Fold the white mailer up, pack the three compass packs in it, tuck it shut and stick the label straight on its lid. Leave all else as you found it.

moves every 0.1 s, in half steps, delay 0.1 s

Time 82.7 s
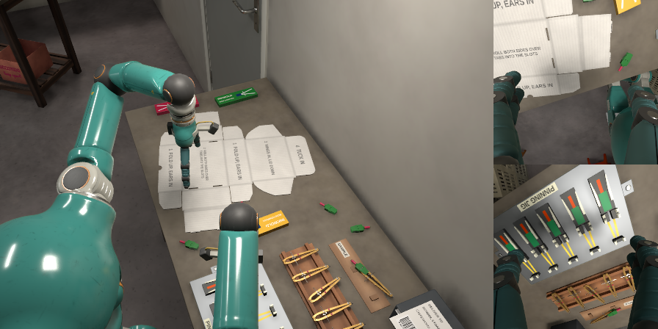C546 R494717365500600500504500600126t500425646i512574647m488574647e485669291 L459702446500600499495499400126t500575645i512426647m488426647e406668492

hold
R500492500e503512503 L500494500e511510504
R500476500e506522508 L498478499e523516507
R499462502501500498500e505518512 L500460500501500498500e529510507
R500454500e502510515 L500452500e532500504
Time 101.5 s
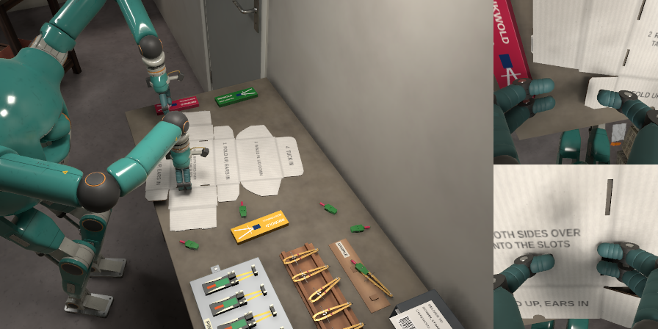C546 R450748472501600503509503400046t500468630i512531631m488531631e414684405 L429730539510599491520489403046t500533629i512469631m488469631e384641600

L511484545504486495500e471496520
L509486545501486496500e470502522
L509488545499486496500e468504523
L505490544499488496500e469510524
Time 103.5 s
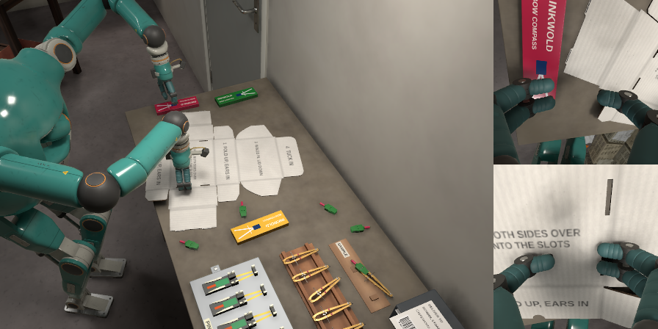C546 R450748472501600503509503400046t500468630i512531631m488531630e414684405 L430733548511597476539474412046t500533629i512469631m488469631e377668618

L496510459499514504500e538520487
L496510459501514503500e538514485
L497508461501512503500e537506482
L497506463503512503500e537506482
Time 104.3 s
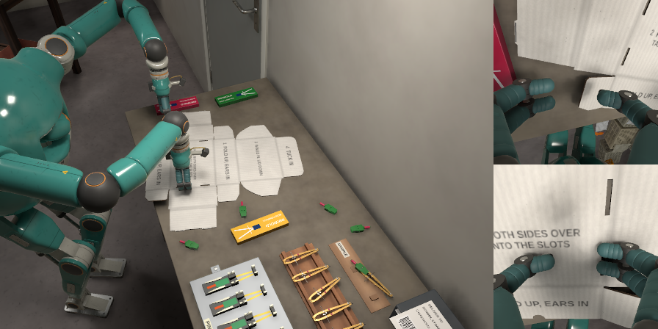C546 R450748472501600503509503400046t500468630i512531631m488531630e414684405 L427736532503598478521478405046t500533629i512469631m488469631e392671611

L496502480506510500500e526494483
L497500484504510499500e521492486
Ri500503502 L498500487504508499500e519490487
L499500489504506499500e517490486
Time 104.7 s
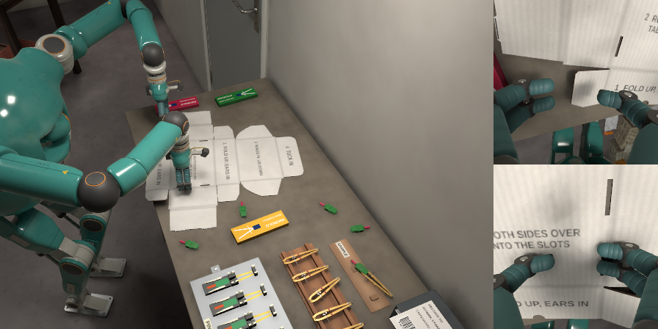C546 R450748472501600503509503400046t500468630i512531630m488531630e414684405 L425736528502598483514482402046t500533629i512469631m488469631e397669607

Rm500501503 L500500492504506501500e514492490
L500500494504504501500e511494491
L501500496503502499500e508496494
Le503498497
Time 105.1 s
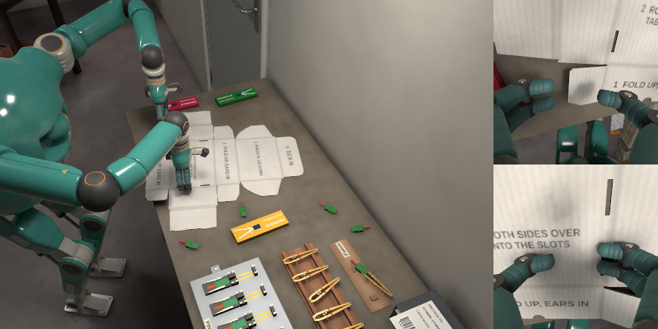C546 R450748472501600503510503400046t500468630i512531630m488531630e414684405 L425736526502599486510486401046t500533629i512469631m488469631e399668605

L500500500500502500500
hold
hold
R500520500 L500524492
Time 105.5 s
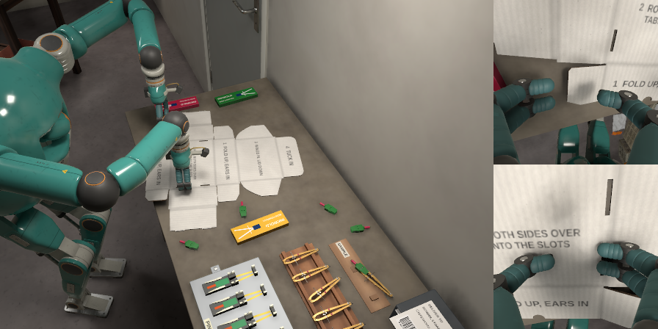C546 R450748472501600503510503400046t500468630i512531630m488531630e414684405 L425735526502599486509486401046t500533629i512469631m488469631e399668605

R500526500 L498546485499502502500
R500526500 L498554487
L500552492
Rm500502504 L503532484
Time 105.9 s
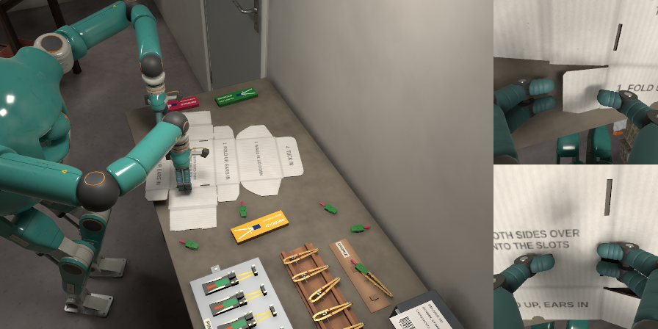C546 R450748472501600503509502400046t500468630i512530629m488531629e414684405 L424745524501599486508486401046t500533629i512469631m488469631e403673603

L506508475e520504483
L507480471e521490479
Ri500504504m500502505 L506460468
L506454462
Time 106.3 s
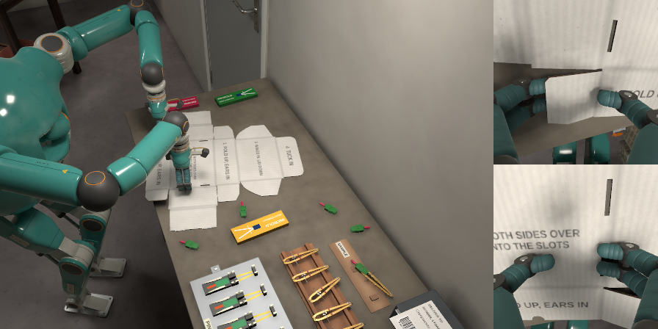C546 R450748472501600502509502400046t500468629i512531629m488531629e414685405 L425744518501599486508486401046t500533629i512469631m488469631e407673598

Rm500503505 L509454452
Ri500504504 L510468440
L510484434
Ri500504504 L510502436m500501499
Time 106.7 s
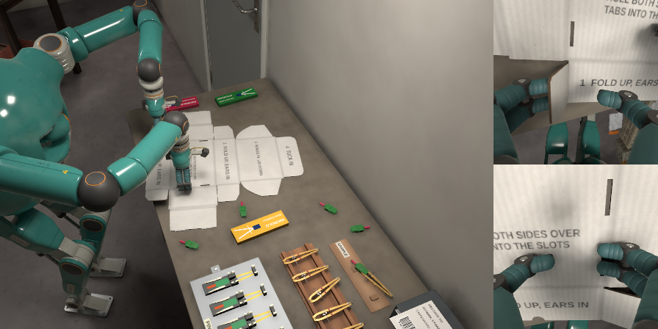C546 R450748472501600502509502400046t500468629i512531630m488531630e414684406 L425736507501599486508486401047t500533629i512469631m488468631e415672588

Rm500503505 L510518440e535510448
L509530452
L507536464
L505536477
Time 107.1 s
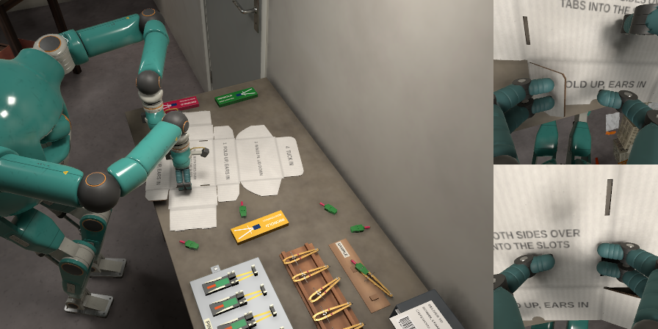C546 R450748472501600502509502400046t500468629i512531630m488531630e414685405 L426740495501599486508486401047t500533629i512469631m488469630e421676578

Ri500504504m500503505 L504528487
L509494499
R500522500 L518460510502500501500
R500506500i500504505 L531442520504500501500
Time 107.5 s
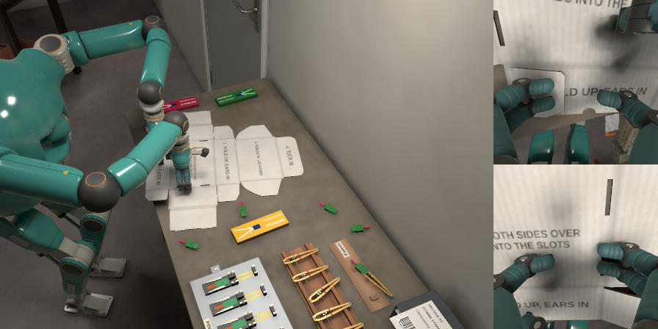C546 R450748472501600502509502400046t500468630i512531630m488531630e414685405 L428741493501599486508486401046t500533629i512469631m488469630e422675577

R500488494m500503505 L542444528506500502500
R497474470i500504503 L556478536508500500500
R492464445506500502500i500500499m500500499 L560518542510500501500
R469474432510500503500i500497497m500497497 L553546540510500501500
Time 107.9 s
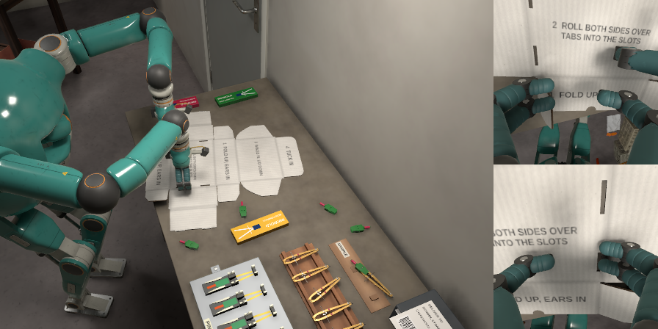C546 R449744468500600504510504401049t500468630i512535635m488534635e412682399 L438734500500600491508491401046t500533629i512469631m488469630e421673579

R446488431511500504500i500497496m500497496 L539558529508500500500e504520495
R435494433512500502500i500498497 L521556515e504518493
R438500439510500501500 L507546504
R452518460508500502500e460502446 L500538500
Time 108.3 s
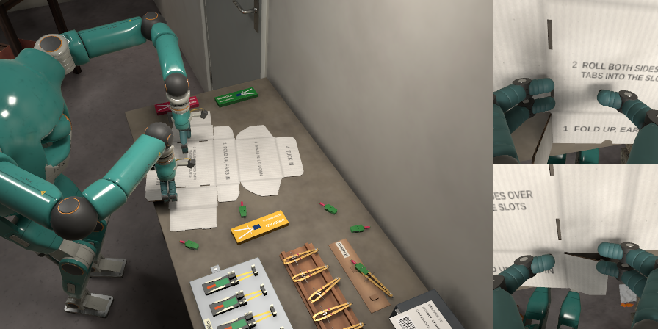C546 R438741453500599512509512401046t500468630i512531631m488531631e401682378 L445745505499600496508496400046t500533629i512469631m488469630e421677578

R474532483 L500530500
R490526497 L500520500
L500518500m500499502
Lt500499501m500500502
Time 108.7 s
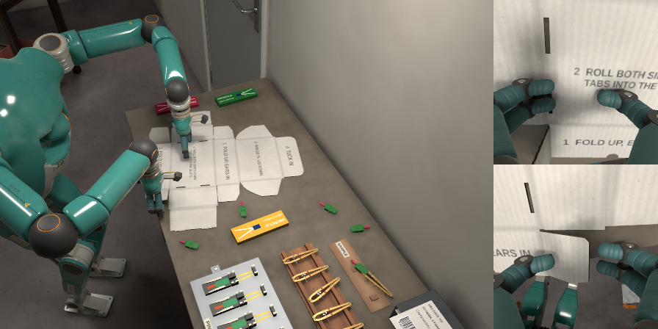C546 R432745450499599515509515402046t500468630i512531631m488531631e398683375 L445748505500600496508496400046t500533629i512470628m488470628e421678578

Lt500497500i500502501m500501501
Lt500496499m500502501
Lt500497500m500501502
R504502499 Lt500499500i500501502
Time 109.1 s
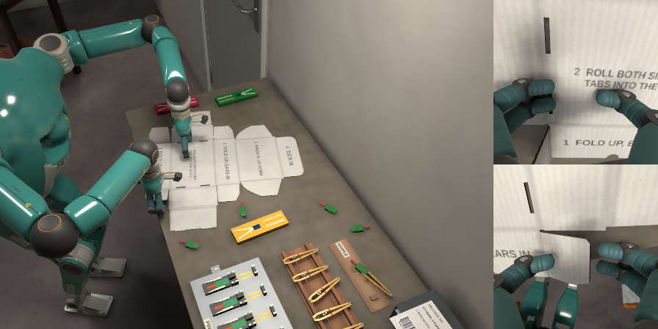C546 R432745450499599514509514402046t500468630i512531631m488531631e398683375 L445748505500600496508496400042t500530628i512470628m488471628e421678578

hold
Lt500501501i500500503m500499503
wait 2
R503508499
R504514501 Li500499502
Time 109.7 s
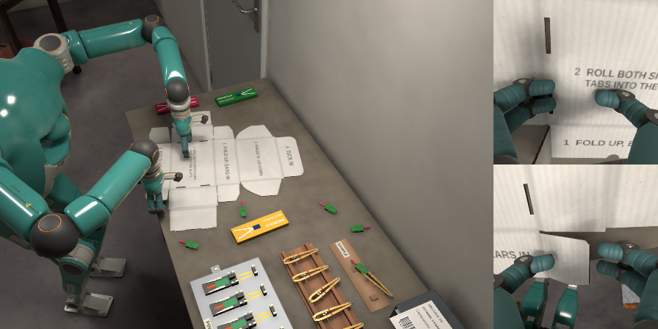C546 R433746450499599514509514401046t500468630i512531631m488531631e398684375 L445748505500600496508496400042t500530629i512470628m488471628e421678578

R503512511
R499502523
R499480529
R499460531 Lt500502501
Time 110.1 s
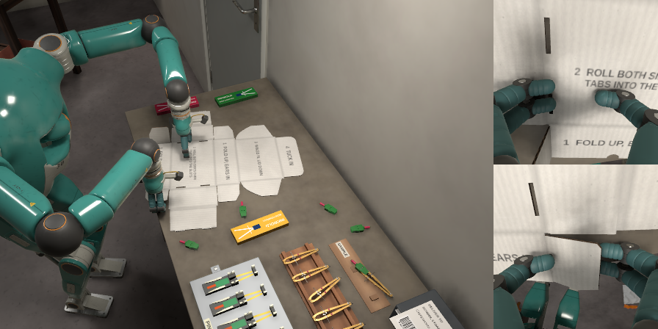C546 R432746454499599514509514401046t500468630i512531631m488531631e401684378 L445748505500600496508497400042t500530629i512470628m488471628e421678578

R499452537
R495456549i500499500
R496468560
R494484565e529490553
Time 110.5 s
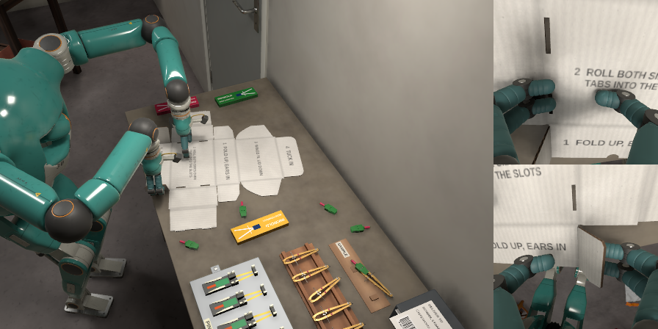C546 R431736464499599514509515402047t500468629i512532631m488531631e406681386 L445748505500600496508497400043t500530629i512470628m488471628e421678578

R495504563m500499499e526498550
R497518558
R496530547
R497534535
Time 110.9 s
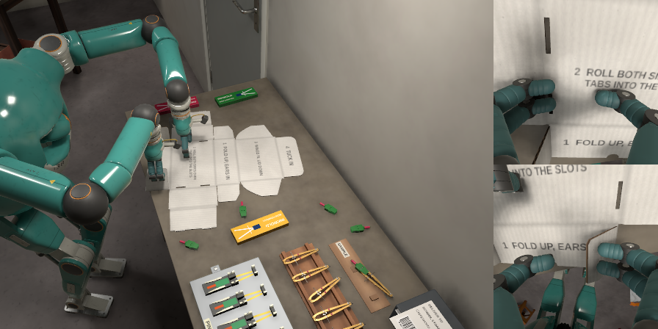C546 R430739477499599514509514401046t500468630i512532631m488531630e411682397 L445748505500600496508496400043t500530629i512470628m488471628e421678578

R499536523
R500526513i500498500 L501510498
R502488501 L499484496
R505448489 L504454499
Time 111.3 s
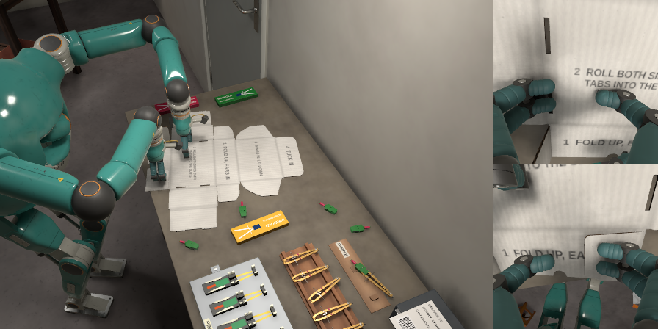C546 R430743480498599514509514401046t500468630i512530631m488531630e412685399 L445747505500600496508496400044t500531629i512470630m488470630e421677578

R512422481 L530444524494500500500t500501500m500499501
R525420474 L559458552488500498500
R554450467502500501500i500501500 L575476570485500500500
R583486461504500501500e495490488 L580486573485500500500
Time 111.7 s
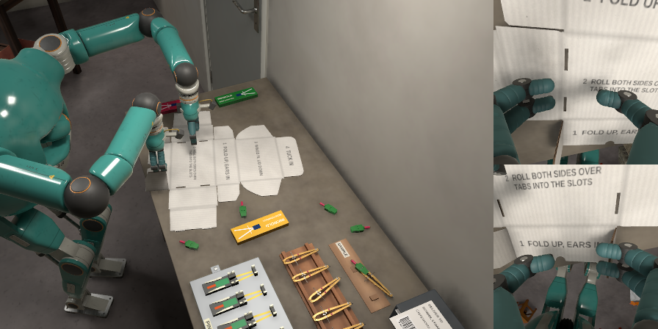C546 R436728474499599515509515402045t500468630i512530631m488531630e411677396 L457737514500599489508489401046t500532629i512469630m488469631e417674585

R595504458 L582490572486500498500
R595506458503500499500 L575494568488500498500
R592506460504500499500 L552522548492500500500
R595506458 L526548523496502499500
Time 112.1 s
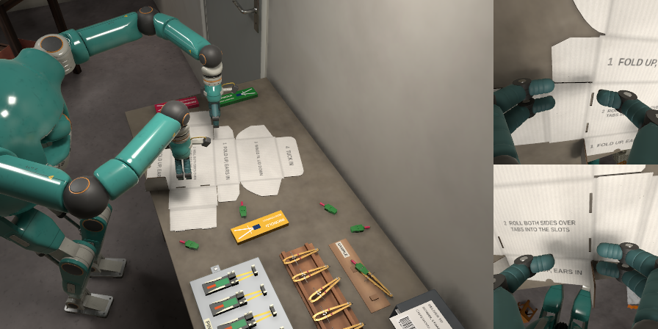C546 R457728465498598518509518402046t500468630i512531631m488531630e411678397 L473738527500598479508479403046t500532629i512469630m488469631e415677588

R595508458503502499500 L508538507
R592510460503500499500
R585524464503500499500 L500500500
R572542470503500499500
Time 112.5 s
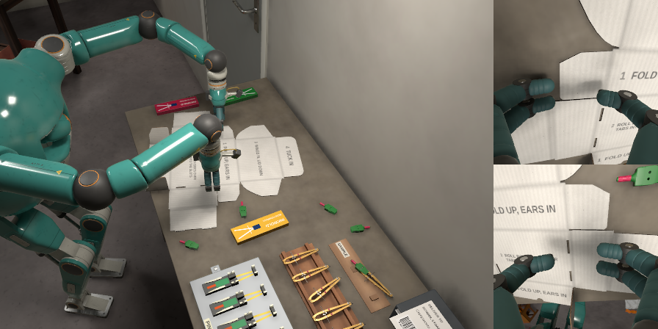C546 R477731456497598521509521403046t500468630i512531631m488531630e414680406 L474742527501598478507479403046t500532629i512469630m488469631e416679588

R541558482
R514562494e500524513
R503540499
R499512502
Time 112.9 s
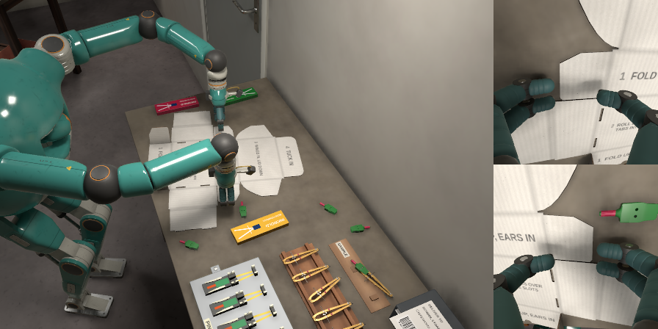C546 R483742453498598521509521403046t500468630i512531631m488531630e415684411 L474742527501598479507479403046t500532629i512469630m488469631e416679588

hold
hold
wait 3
R498500499 L498500499
hold
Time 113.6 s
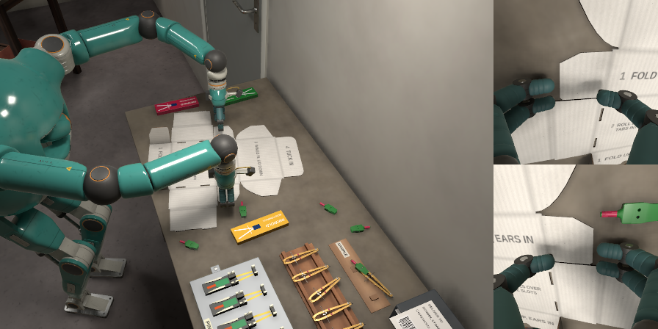C546 R482742453498598521509521403046t500468630i512531631m488531630e415685411 L474742527501598479507479403046t500532629i512469630m488469631e415679588

hold
hold
R499522504 L501524498498498499500
R498542506500502500500 L502542494
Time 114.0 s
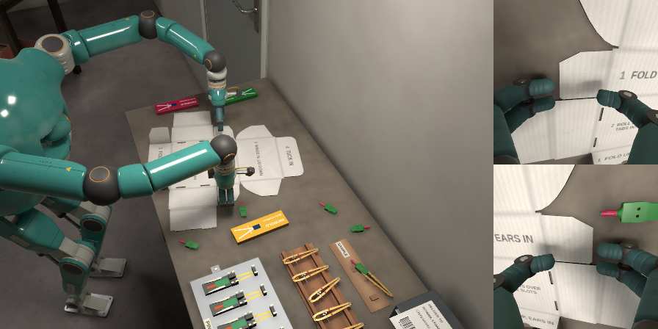C546 R482744454498598521509521403046t500468630i512531631m488531630e415685411 L474744527501598478508478403046t500532629i512469630m488469631e415680588

R498532512 L502530486498500499500
R501508517 L502510482
R500504521m500501501 L503508478i500499501
R498502520 L503506478
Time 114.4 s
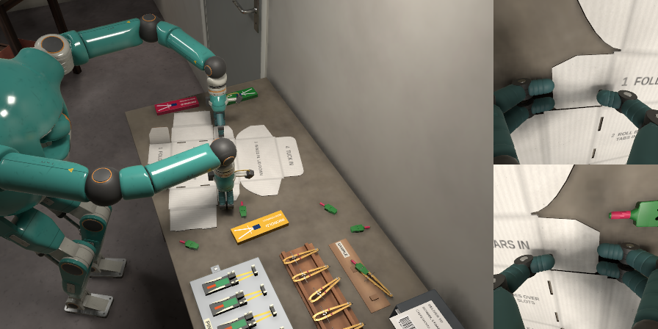C546 R482747456499598520508520402048t500468630i512532630m488533630e415687413 L474747525501598478508478403048t500532629i512468630m488467630e417681586

R498496518 L502498480
R499486516502498501500m500496501 L501490484i500504501m500504501
R499474516i500495500m500494500 L501478484m500506500
R498462518i500493499m500492499 L502464482i500508499m500508499
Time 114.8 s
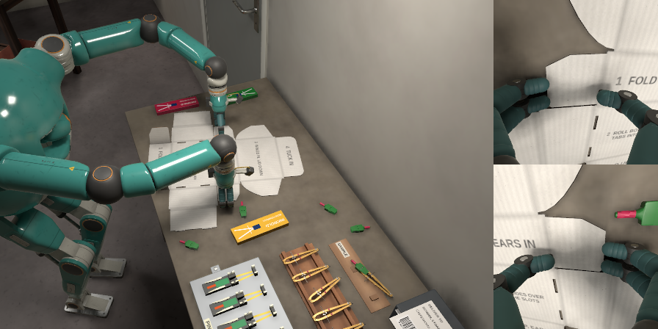C546 R482745457498598520508520402052t500468630i512537632m488537632e415686413 L475745523501598479508479403052t500532629i512463632m488463632e417680585

R496458526i500491499 L502456473m500510498
R495462528i500490498m500490498 L501460471i500511498m500512498
R497472518i500489498m500488498 L500470481i500512498m500513498
R499482502i500489498m500488498 L499482496i500512497m500513497
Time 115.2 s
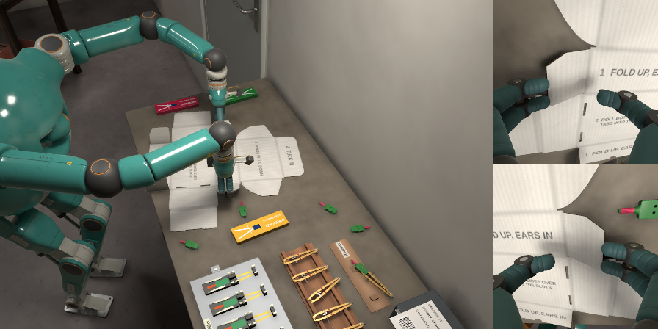C546 R482736460499598520508520402048t500468630i512533631m488533631e416682414 L475736521501598479508478403048t500532629i512467631m488466631e418677584

R500488494i500491498m500491498 L499488504i500510498m500511498
R500490492 L495490503m500507498
R501496490500500500500i500503500m500503500 L481498488504500499500i500497500m500498500e500490500
R501506490498500499500i500505501m500506501 L465506466510500501500i500494501m500494501e505488489
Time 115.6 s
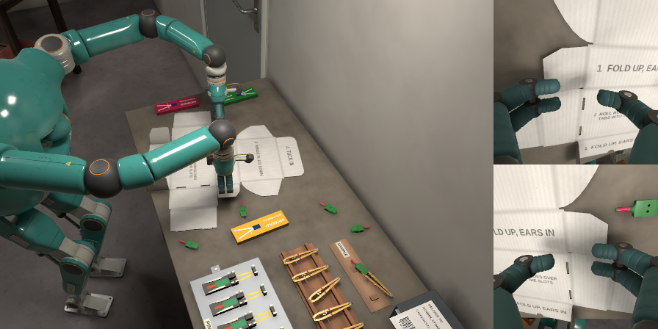C546 R482735458498598521509521403040t500468629i512525629m488525629e416681413 L473735521501598479508479403039t500532629i512476629m488476629e417676585

R502512488496500499500i500506501 L450512447514500502500m500493501e514494477
R502514486 L443520436516500503500i500496501m500495501e519498466
R500518485496500501500 L442532438516500501500e520504462
R502518488496500501500 L448542446515500500500e521512458
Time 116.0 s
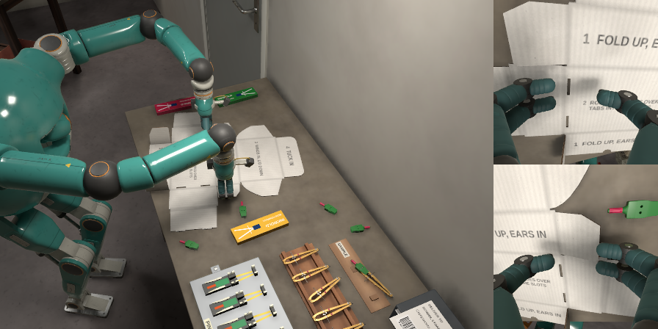C546 R482737455499598518509518402045t500468630i512531630m488530630e416682412 L460739509500600491508491401046t500532629i512470631m488469630e421675579

R500520492496500501500 L468544467508500502500e512516474
R500518494496500499500 L491540489
R501514496496500499500 L500534500500500500500
R499514496496500499500 L497530501
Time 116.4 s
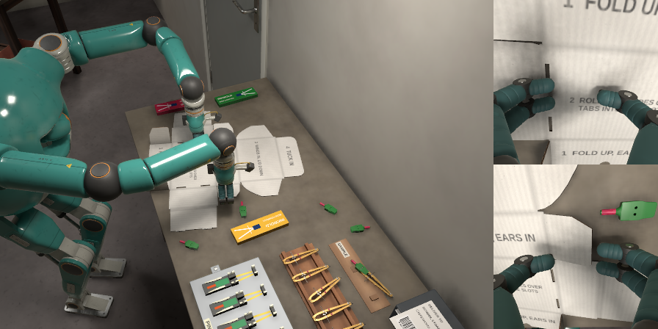C546 R482741454499599515509515402046t500468630i512531630m488531630e415684413 L456748505500600495508495400046t500532629i512470630m488469630e422678575

R501506498 L500522500
hold
Lm500499503
Li500498504m500499504
hold
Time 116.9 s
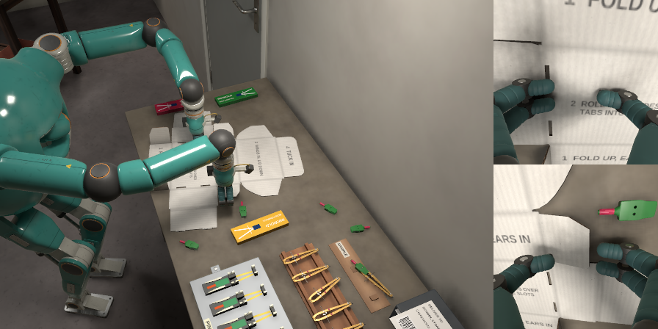C546 R482742453499599514509514401046t500468630i512531630m488531630e415684412 L456748505500600496508496400045t500532629i512470629m488470629e423679574

Lm500498505
Lt500500501
R504502499 Li500497504m500498505
Li500497505
Lm500498505
hold
Lt500500499m500497505
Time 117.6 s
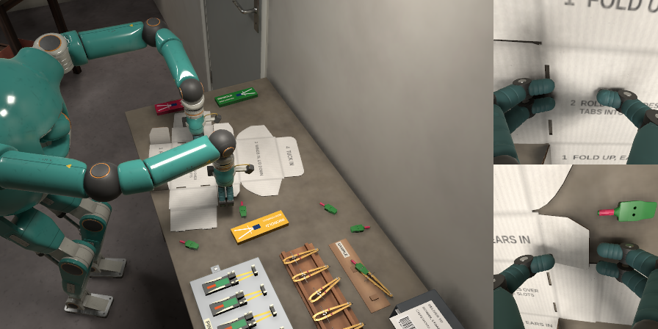C546 R482742453499599514509514401046t500468630i512531630m488531630e415684413 L456748505500600496508496400046t500532630i512470630m488469630e423678574

R503512503499500502500 Li500497504
R505530506
R503534511 Li500496504m500497505
R502520520
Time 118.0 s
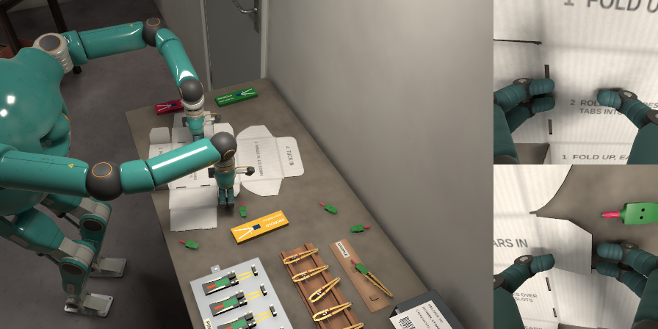C546 R482747454498599514509514401046t500468630i512531630m488531630e416686415 L456748505500600496508496400046t500532629i512469630m488469630e423678574

R502494528
R501468530
R499456535
R497454543e506468527
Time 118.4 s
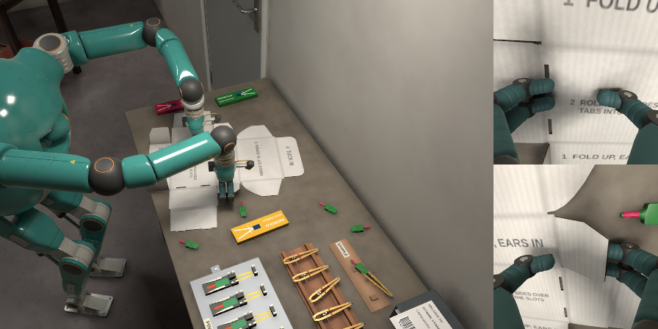C546 R482741461499599514509514401046t500468630i512531630m488531630e416684419 L456747505500600496508496400046t500532629i512469631m488469631e423678574

R496462553 L499524502
R497476564 Lm500497504
R496494568i500499500
R495512563
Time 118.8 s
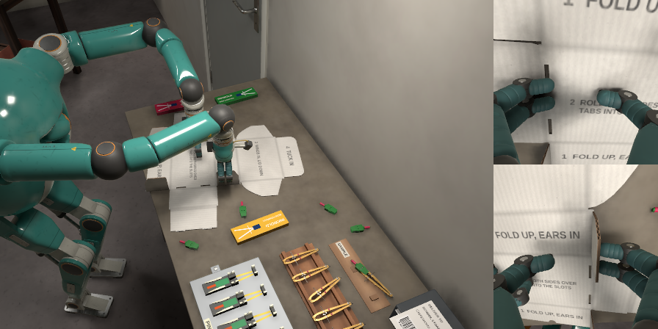C546 R481736474499599514509514401047t500468630i512532631m488532631e417680429 L456747505500600496508496400046t500532629i512469631m488469631e423678574

R496524551m500499500
R498534541498500499500 Li500496503
R499538529
R500534519i500498500
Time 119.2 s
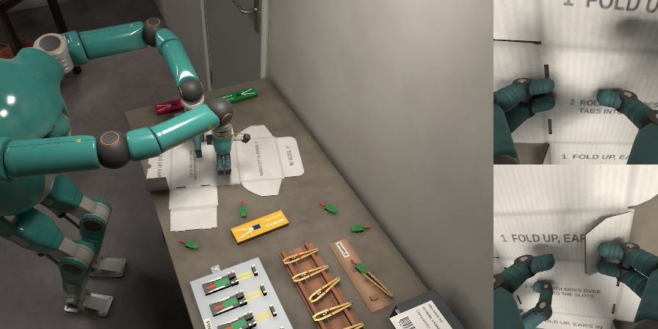C546 R480742484499599513509513401046t500468630i512531631m488531631e416683439 L456747505500600496508496400046t500532629i512469631m488469631e423678574

R500512506m500499500
R492478498
R483450486498500499500 L499512502m500496504
R470438476494500500500e508462433 L499494502
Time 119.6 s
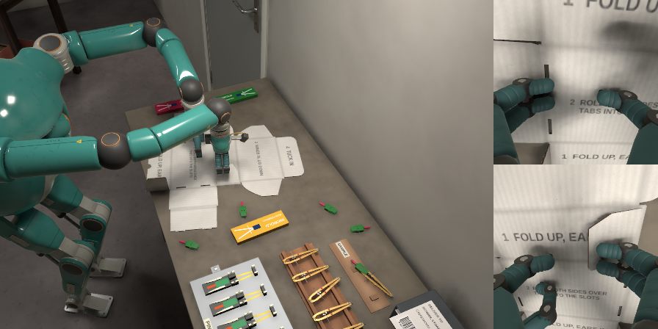C546 R477737483499599512509512401045t500468630i512530631m488531631e417682434 L456747505500600496508496400047t500532629i512468632m488469632e423678574

R456458467492500500500i500501500e504468421 L502474515
R440498458491500501500 L504458541i500499500
R439532460491500501500 L519460558494500498500i500502498m500502498
R449556467491500501500 L544480566492500500500i500503497m500503496
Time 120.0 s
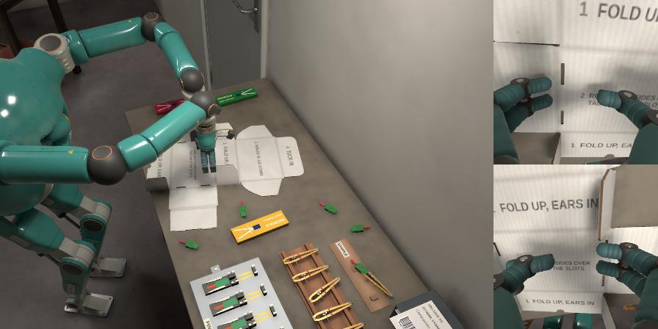C546 R464738474500600505509505400046t500468630i512531630m488531631e416679416 L460740514501600493508493401048t500532629i512467632m488467633e420675581

R469558480 L562492570489500501500
R488552492 L568496570488500498500m500502498
R496542499 L557508553490500497500
R500536500 L535528530494500498500
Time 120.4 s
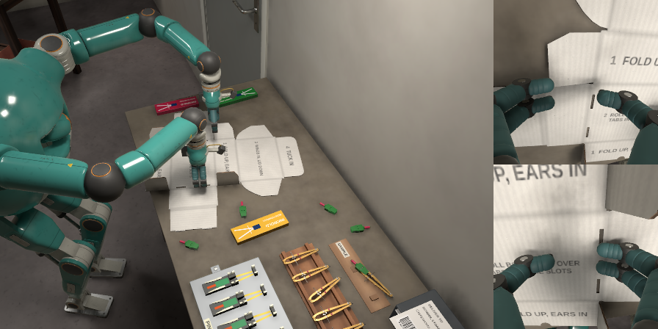C546 R462747472499600503509503400046t500468630i512531631m488531631e415685412 L472740525501599485508485401046t500532629i512469631m488469631e417676586

R500524500 L517532507
Rm500501501 L506518500500500500500
R499516502i500502502m500502502 L504506501
hold
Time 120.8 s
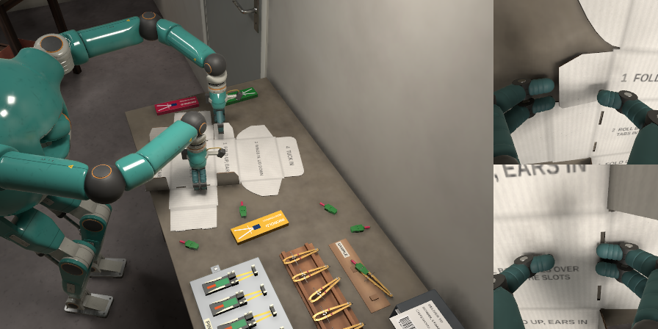C546 R462748472500600503508503400045t500468629i512530629m488530629e415686412 L474744526501599484508484402046t500532629i512469631m488469631e417679585

Ri500502503m500502503
Rm500503503
Ri500503504
Rm500503504
hold
Ri500503504m500504504 L503502499
hold
Ri500504504m500504504
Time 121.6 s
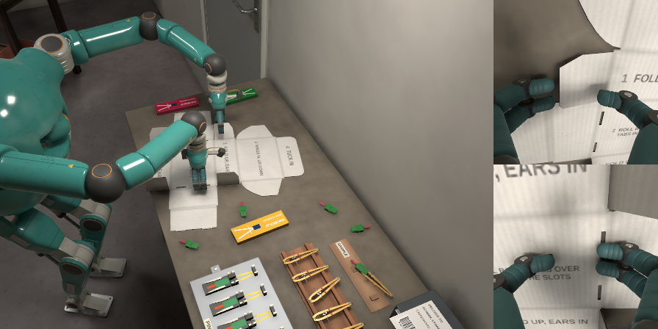C546 R462748472500600502508502400045t500468629i512530630m488530630e415685413 L474744526501599484508484402046t500532629i512469631m488469631e417679585

R500518500 L502504501
Ri500504504m500504504 L502514501
L503526497499502502500
Ri500504504 L504520487
Rm500505504 L505506477
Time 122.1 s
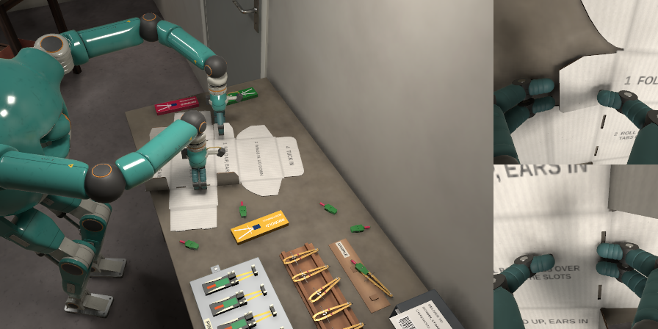C546 R462748472500600502508502400045t500468629i512531630m488530630e415685413 L474747526500599484507484402046t500532629i512469631m488469631e418681584

L506480473
L506462468
Ri500505504 L506452460
L507456450e517474466
